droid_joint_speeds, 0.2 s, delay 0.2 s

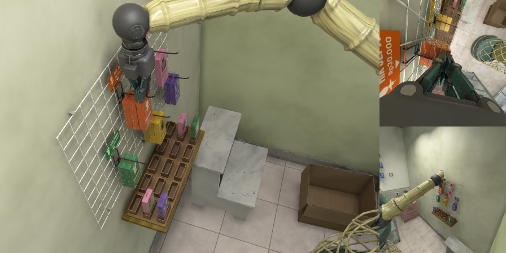R joints 119 24 62 60 120 92 -47, 936 -201 572, 0 0 -100, -97 23 0, 1. Torso joints 781. Base. Camera 740 496 1301, 5 -62 -78, -100 -8 0

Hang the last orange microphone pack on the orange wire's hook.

[0.00, 0.00, 0.00, 0.00, 0.00, 0.00, 0.00, 0.91, 0.000, 0.000, 0.000, 0.00]
